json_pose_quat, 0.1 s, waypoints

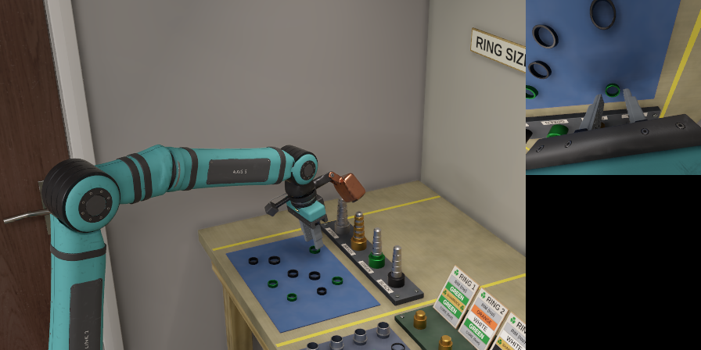R 705 221 34, 21 4 -98, -19 98 0, 36. Camera 71 -1310 999, 29 86 -43, 94 -33 -4
{"arm": {"position": [0.705, 0.221, 0.034], "rotation": [0.106, -0.094, 0.990, 0.011], "gripper": 0.036}}

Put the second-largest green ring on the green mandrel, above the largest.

{"arm": {"position": [0.705, 0.221, 0.019]}}
